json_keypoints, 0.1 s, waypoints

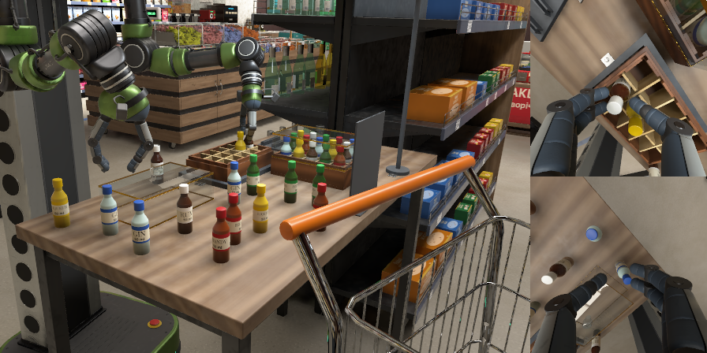R 423 -322 1004, -12 -10 -99, -76 -63 16, 32, tips 0 -25 146, 12 24 147, -12 24 147. L 440 253 940, -12 13 -98, 55 -82 -17, 28, tips 0 24 145, 12 -22 146, -12 -21 147. Base. Camera 1004 -1033 1283, -35 88 -32, 93 37 3
{"right": {"points": [436.5, -310.1, 1122.5, 442.3, -306.1, 999.9, 402.8, -338.8, 1008.0], "thumb": [0.0, -25.1, 145.8], "index": [11.5, 23.9, 146.6], "middle": [-11.5, 23.9, 146.6]}, "left": {"points": [455.1, 237.8, 1058.6, 453.4, 233.5, 936.4, 427.2, 272.5, 944.6], "thumb": [0.0, 23.5, 144.6], "index": [11.5, -21.5, 146.1], "middle": [-11.5, -20.9, 146.5]}, "base": [0.0, 0.0, 0.000]}

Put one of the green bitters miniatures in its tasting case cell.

{"right": {"points": [436.1, -310.4, 1122.5, 442.1, -306.3, 999.9, 402.2, -339.4, 1008.1], "thumb": [0.0, -25.3, 145.8], "index": [11.5, 24.5, 146.5], "middle": [-11.5, 24.5, 146.5]}, "left": {"points": [456.4, 235.8, 1082.1, 456.1, 229.7, 959.4, 427.4, 272.3, 968.5], "thumb": [0.0, 26.0, 144.7], "index": [11.5, -23.4, 146.1], "middle": [-11.5, -24.9, 146.5]}, "base": [0.1, -0.3, 0.001]}
